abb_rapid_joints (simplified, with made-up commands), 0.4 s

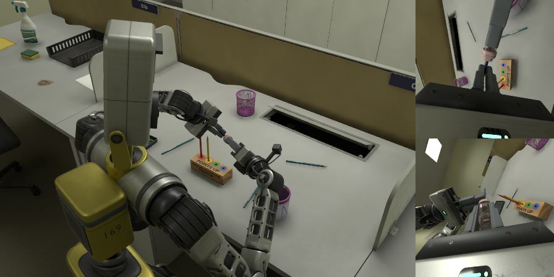R joints 20 15 -22 113 -93 55 7, 423 37 251, 20 98 0, 59 -12 -80, 21. L joints 72 38 -60 133 -128 102 -23, 429 101 257, 63 -13 -76, -75 15 -64, 5. Torso joints 365. Base. Camera -295 -743 1053, 50 63 -59, 77 -64 -4
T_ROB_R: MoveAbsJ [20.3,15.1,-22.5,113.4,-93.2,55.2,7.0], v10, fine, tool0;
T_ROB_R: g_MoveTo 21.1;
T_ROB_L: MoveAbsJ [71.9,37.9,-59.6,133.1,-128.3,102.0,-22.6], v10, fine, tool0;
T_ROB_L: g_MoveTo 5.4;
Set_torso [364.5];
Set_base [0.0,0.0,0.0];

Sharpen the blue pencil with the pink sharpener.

T_ROB_R: MoveAbsJ [19.2,13.3,-21.4,113.3,-94.6,56.0,59.8], v20, fine, tool0;
T_ROB_R: g_MoveTo 12.3;
T_ROB_L: MoveAbsJ [71.8,37.8,-59.7,133.2,-128.1,101.7,-22.7], v10, fine, tool0;
T_ROB_L: g_MoveTo 0.4;
Set_base [0.2,-0.1,0.0];
